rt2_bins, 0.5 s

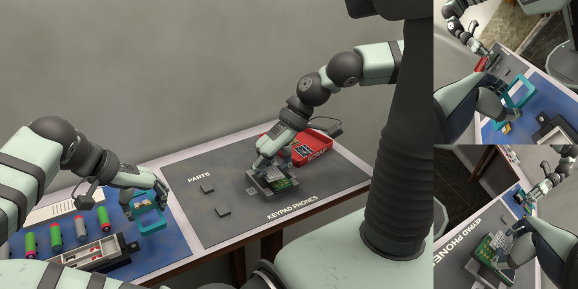R 394 -57 58, 1 4 -100, 4 100 4, 19, tips 14 17 91, 14 60 92, 5 38 53, -8 36 47. L 403 223 80, 0 0 -100, 0 100 0, 46, tips 13 -9 104, 17 -68 105, 3 -68 106, -11 -68 102. Base. Camera -126 277 569, 76 -31 -57, -43 -90 -8

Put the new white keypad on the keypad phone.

0 127 118 120 126 128 130 242 128 128 128 128 128 128 128 128 128 128 128 128 128 128 128 128 128 128 158 128 128 128 128 128 128 128 128 128 128 128 128 128 128 128
